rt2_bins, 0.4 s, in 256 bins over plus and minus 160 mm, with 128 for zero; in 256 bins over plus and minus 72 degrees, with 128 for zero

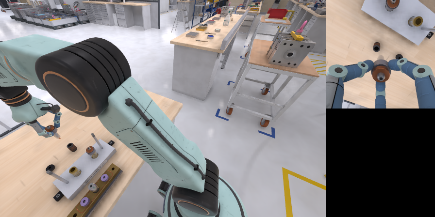R 538 44 1060, 1 0 -100, 12 99 0, 28, tips 0 -22 146, 20 12 146, -19 11 146. Base. Head -66 45. Camera 9 135 1467, 29 -65 -70, -92 -40 0

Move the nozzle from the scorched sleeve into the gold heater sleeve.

0 69 163 170 128 128 128 231 128 128 128 128 128 128 128 128 128 128 128 128 128 128
